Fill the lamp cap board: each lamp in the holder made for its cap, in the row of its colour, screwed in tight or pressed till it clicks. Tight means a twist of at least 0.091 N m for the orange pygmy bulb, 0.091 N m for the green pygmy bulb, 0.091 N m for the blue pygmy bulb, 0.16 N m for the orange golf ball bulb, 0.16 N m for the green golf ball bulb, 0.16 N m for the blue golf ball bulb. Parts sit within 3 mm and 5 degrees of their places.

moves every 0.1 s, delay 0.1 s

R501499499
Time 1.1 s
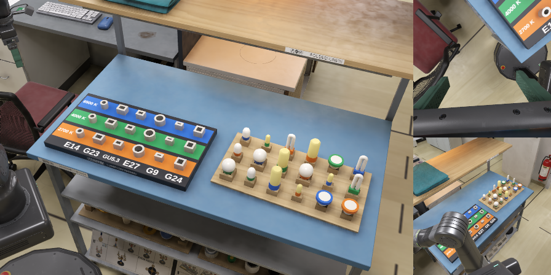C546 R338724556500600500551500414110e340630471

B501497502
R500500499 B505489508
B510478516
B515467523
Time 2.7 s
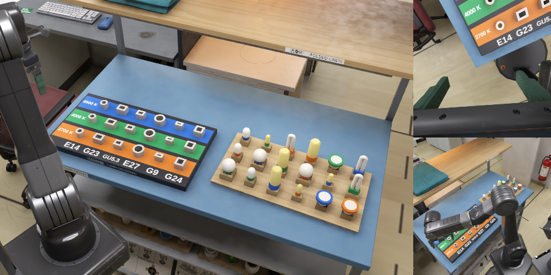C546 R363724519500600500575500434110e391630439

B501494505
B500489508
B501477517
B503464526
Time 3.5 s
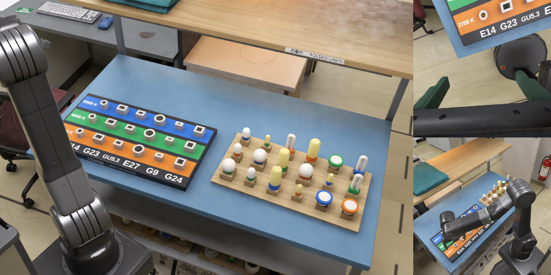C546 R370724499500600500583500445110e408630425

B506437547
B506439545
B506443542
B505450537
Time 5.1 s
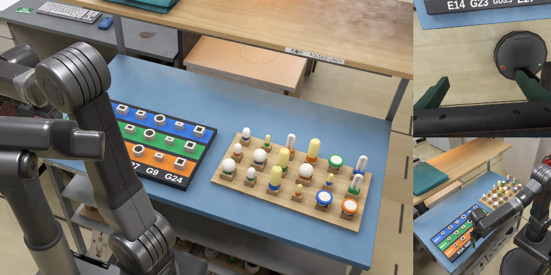C546 R387724468500600500594500465110e442626404

R501499499e497491502
hold
hold
hold
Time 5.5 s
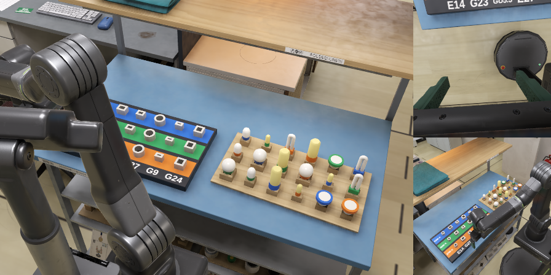C546 R387724468500600500594500465110e440623405

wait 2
R511502503500500500460
R522505507500500500460
R533508511500500500460
R540510513500501500500
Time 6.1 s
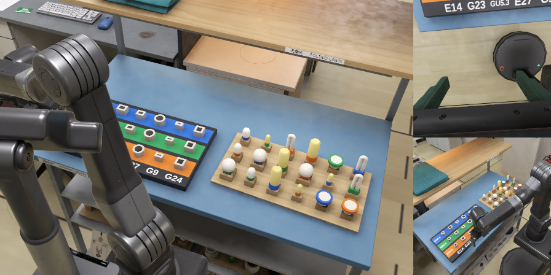C546 R391725469500600500594500465110e442622406

R548512516500501500460
R554513518501500500462
R558514519
R558514519500501500500
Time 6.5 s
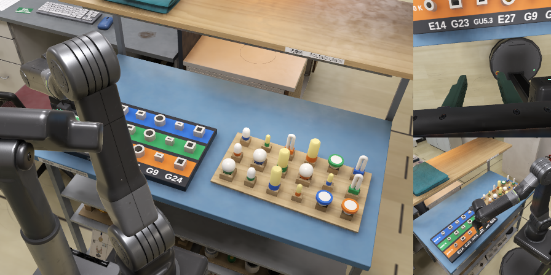C546 R411730477500600500594500465040e447622408

R557515519
R557515519
R558514519
R558514519
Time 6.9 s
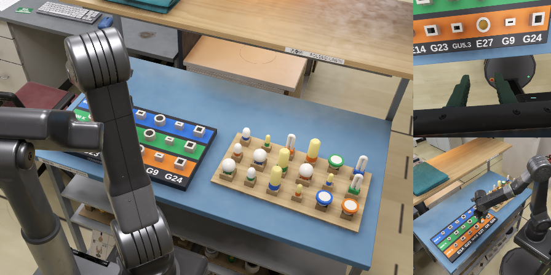C546 R439738487499600499593501464040e453623416

R557514520501501499500
R557515520
R557515519
R557514519
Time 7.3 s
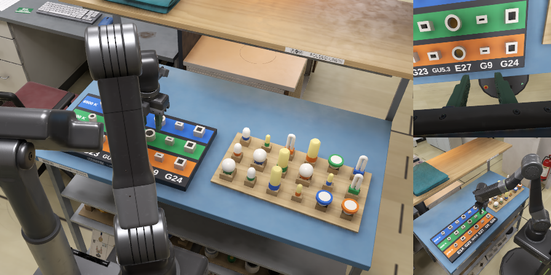C546 R463744496499600500593501463040e459626427

R557514520
R557515520500501499500
R557515519
R557514519
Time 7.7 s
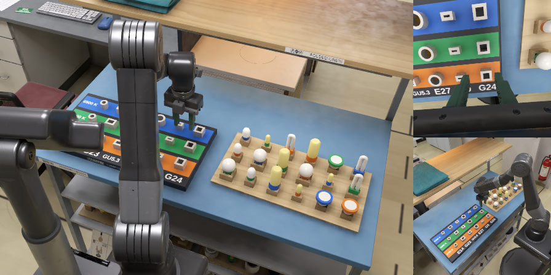C546 R485750504499600500593501463040e466631437

R557514519
R557514519
R557514519
R555514519501501499500
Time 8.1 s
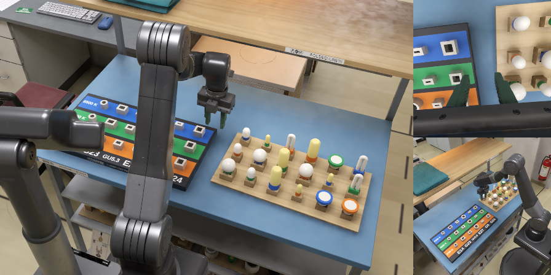C546 R513758514499600499593501462040e482642452

R547512516503501498500
R537509513504501498500
R525505509504500498500
R515503505
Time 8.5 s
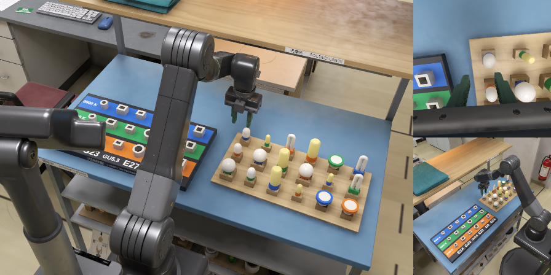C546 R530762521500600503592501461040e490648457

R506501502501500499500
hold
hold
hold
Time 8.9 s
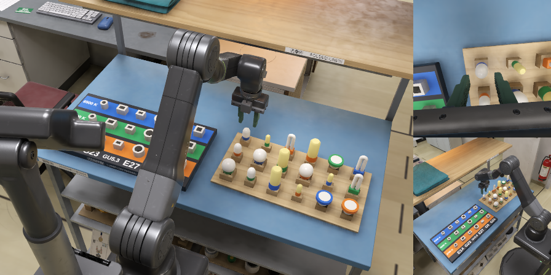C546 R534763523502600504592500461040e492650458

hold
hold
R499498499
hold
R499499499
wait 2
R499506498499500501500
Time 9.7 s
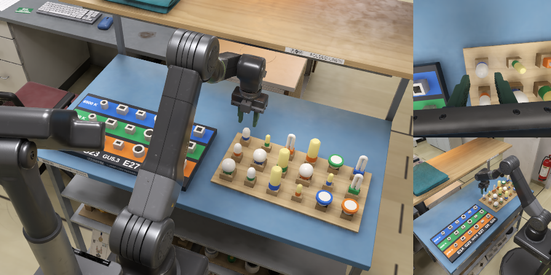C546 R534763523502600505592500461040e492650458

R498514497497500501500
R499521498497500501500
R499523499498500501500
R499523499
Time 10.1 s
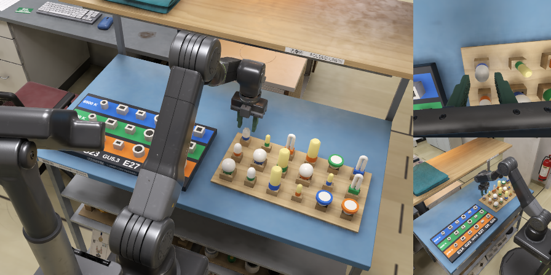C546 R534770522500600501592500461040e493653461

R499519499
R500512499
R500506499500500500460
hold
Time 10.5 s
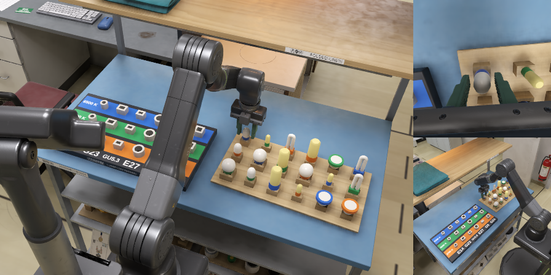C546 R534777522500600500592500461040e494657464

hold
hold
hold
hold
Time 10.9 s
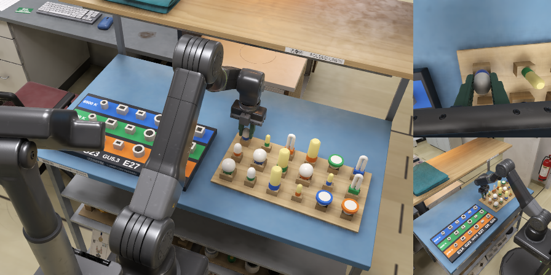C546 R534778522500600500592500461025e494658465

R499498499
R499489499
R500480499
R500477499500496500500
R500478499500492500500
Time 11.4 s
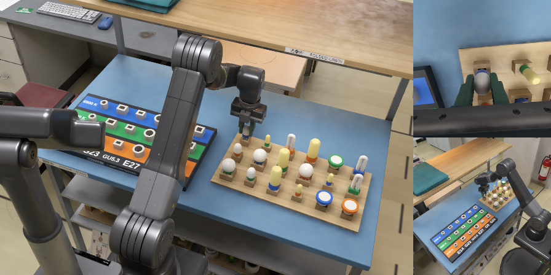C546 R534774522500600500592500461025e494655463

R500477500503490499500
R498473502505487497500
R486465505505476496500
R472461510504465496500
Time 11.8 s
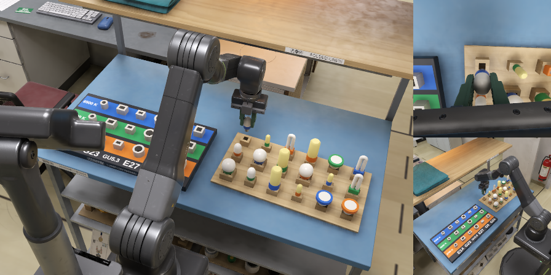C546 R534763522501600504597500476025e491649458

R458468514502460496500
R448478516499459497500
R443486518498459497500
R443491518498459497500
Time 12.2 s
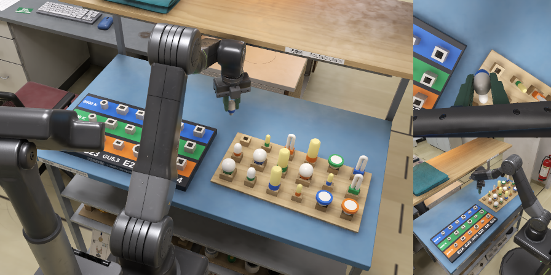C546 R513749529503600508591494540025e477642452

R443494518498459497500
R442497518498459498500
R442499517498459498500
R443499517498459498500
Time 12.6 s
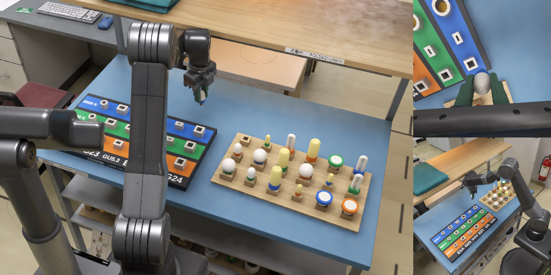C546 R491747536503600507557493582025e468642454

R443499518498460499500
R442499518498460499500
R442499518499459499500
R443500517499459499500
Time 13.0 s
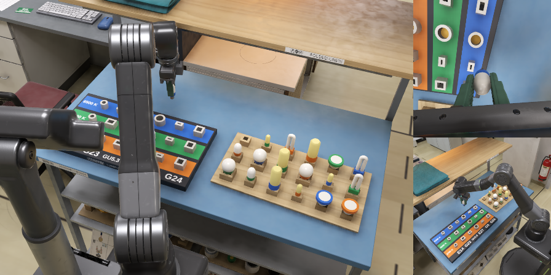C546 R465747544502600505498495600025e457646459

R444501517498459500500
R443502517498459500500
R443504517498459500500
R444506517498459500500
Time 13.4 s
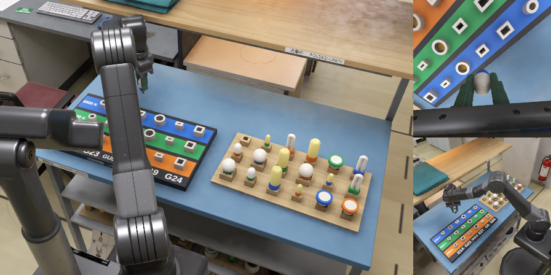C546 R440748551501600503440498580025e444653464

R444508517499459501500
R445509517499459501500
R453509514499459501500
R464508511500460501500
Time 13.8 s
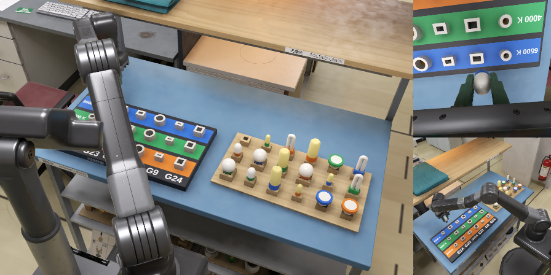C546 R415752559500600500404500529025e431667471

R477505507501467501500
R486502503501477500500
R494500501500488500500
hold
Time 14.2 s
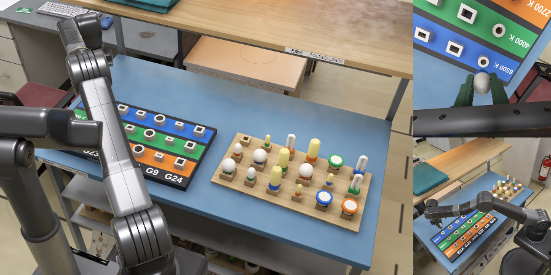C546 R403755562500600500402500480025e425676474

hold
hold
R501499498501500500500
hold
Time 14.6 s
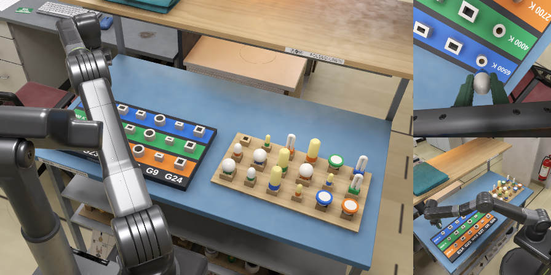C546 R402755562500600500403500477025e425677474

R501502499
R500508499
R500515499
R501519498
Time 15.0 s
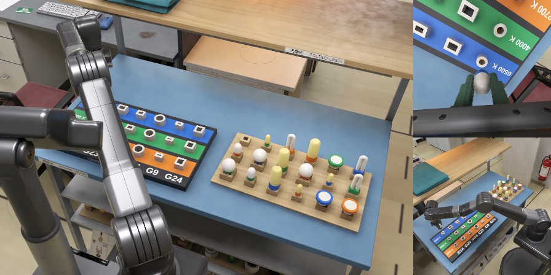C546 R402757563500600500403500477025e424677474

R501521498
R501519499
R500516499
R501511498
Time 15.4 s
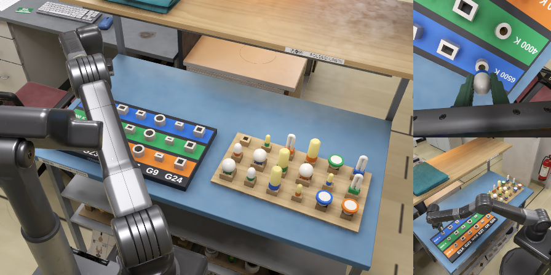C546 R402767562500600500403500477025e424681476

R501507498
R500506499
R500506499
R500506499
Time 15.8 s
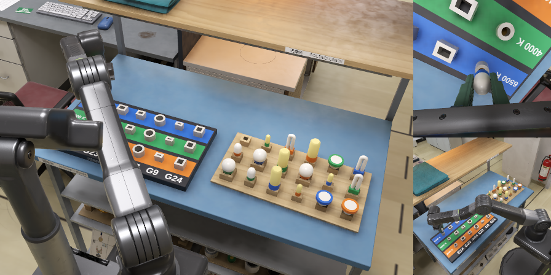C546 R402771562500600500403500477025e423682477

R500505499500512500500
R500502499500532501500
R500502499500547501500
R500502499500552500500
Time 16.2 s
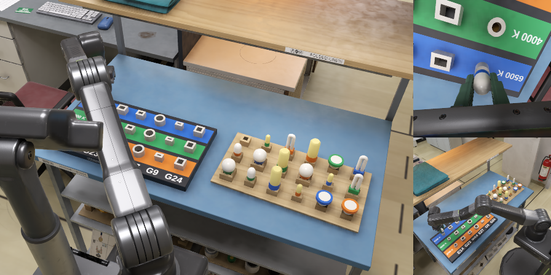C546 R403772562500600500400500508025e423683477

R500502499500552500500
R500502499500552501500
R500502499500553500500
R500502499500553500500
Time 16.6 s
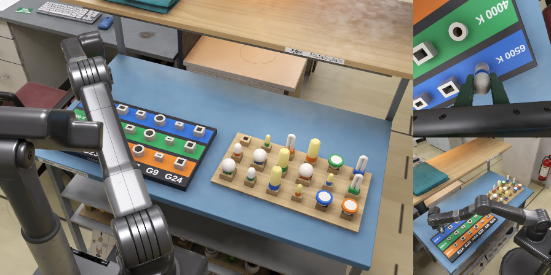C546 R403772562500600500443500582025e423683477

R500502499501553500500
R500502499500552500500
R500502499500552500500
R500502499501553500500
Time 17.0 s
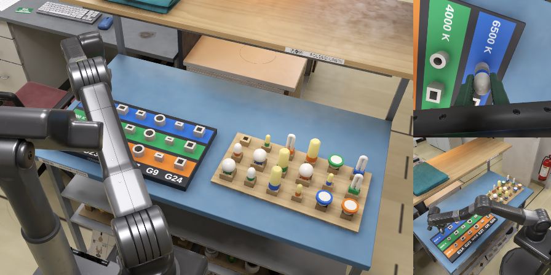C546 R403772562500600500518500598025e423683477

R500502499500553500500
R500502499500552500500
R500502499501552500500
R500502499500553500500
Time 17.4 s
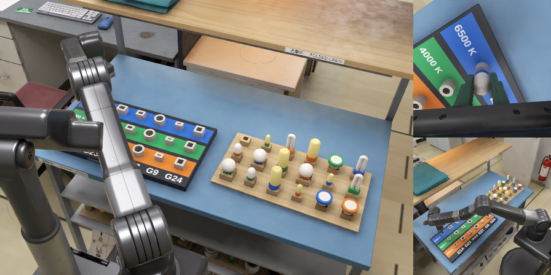C546 R403772562500600500576500565025e423683477

R500502499500553500500
R500502499501553500500
R500502499500552500500
R500502499500552500500
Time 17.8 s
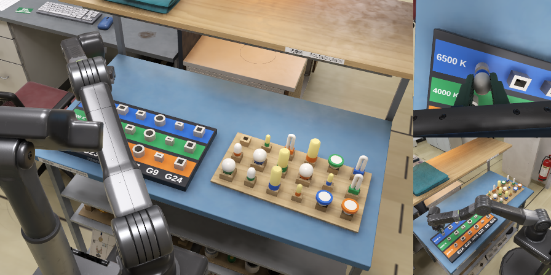C546 R403772562500600500600500491025e423683477

R500502499500553500500
R500502499500553500500
R500502499500552500500
R500502499500552500500
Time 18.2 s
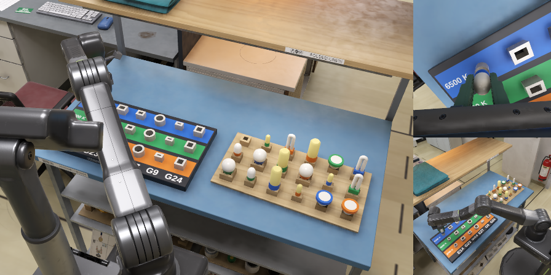C546 R403772562500600500564500423025e423683477

R500502499500553500500
R500502499500553500500
R500502499500553500500
R500502499500552500500
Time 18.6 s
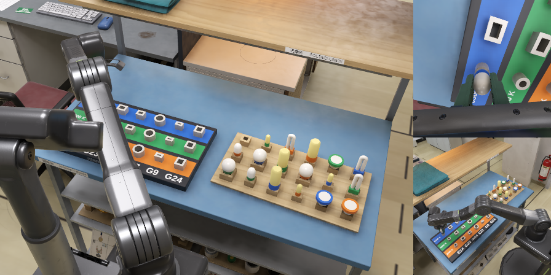C546 R403772562500600500491500400025e423683477

R500502499500552500500
R500502499500553500500
R500502499500541500500
R500502499500520500500
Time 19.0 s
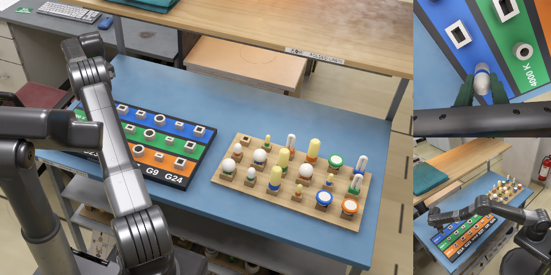C546 R403772562500600500425500434025e423683477

hold
hold
R500502499500500500510
R500502499500500500509
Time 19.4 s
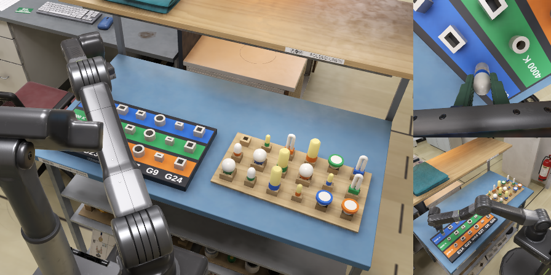C546 R403772562500600500419500442025e423683477

hold
hold
R501497498500497500500
R501497498500477500500
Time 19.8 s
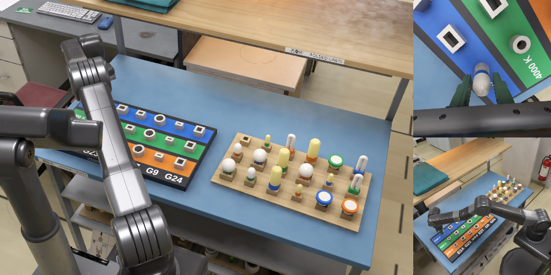C546 R402773562500600500419500441034e423684477

R501498499500456500500
R500499499500447500500
R500499499500445501500
R501499499500445501500
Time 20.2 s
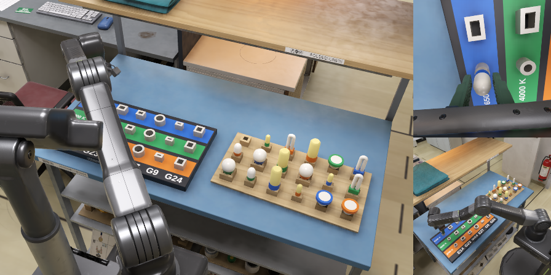C546 R402773562500600500470500404034e423684477

R501498499501445500500
R500498498501445500500
R500498498500445500500
R501499499500445500500
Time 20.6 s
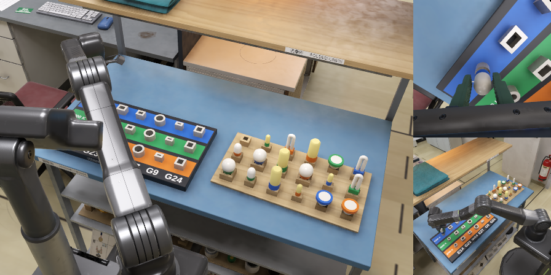C546 R402773562500600500551500414034e423683477

R501499499500445500500
R501499499500445500500
R500499499500445500500
R500499498500445500500
